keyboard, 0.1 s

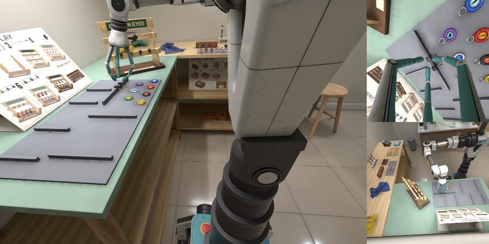R -310 267 755, -27 96 3, 40 14 -91, 28, tips 0 -20 200, 18 10 199, -18 10 200. Base. Camera 1143, -3 58 82, 100 5 0

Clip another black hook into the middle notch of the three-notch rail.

> a1 f4
